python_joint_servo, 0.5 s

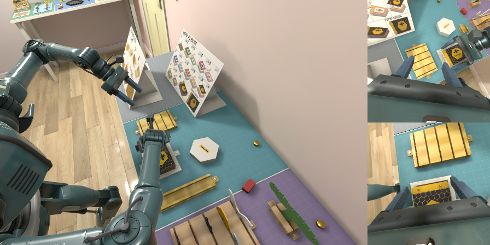R joints 89 19 -105 90 -75 43 -28, 465 70 50, 1 56 -83, 100 0 1, 105. L joints 98 72 -89 125 -96 57 20, 464 212 198, 52 -38 -77, -59 -81 0, 70. Torso joints 357. Base. Camera 434 -433 711, 22 62 -75, 91 -40 -7
right.servo_j([1.554, 0.339, -1.833, 1.566, -1.316, 0.746, -0.488])
right.gripper.move(0.105)
left.servo_j([1.707, 1.263, -1.560, 2.185, -1.677, 0.994, 0.351])
left.gripper.move(0.070)
torso.move(0.357)
base.move(0.000, 0.000, 0.000)

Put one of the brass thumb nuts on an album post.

right.servo_j([1.700, 0.402, -1.871, 1.680, -1.340, 0.720, -0.253])
right.gripper.move(0.062)
left.servo_j([1.710, 1.263, -1.558, 2.184, -1.673, 0.998, 0.351])
torso.move(0.356)
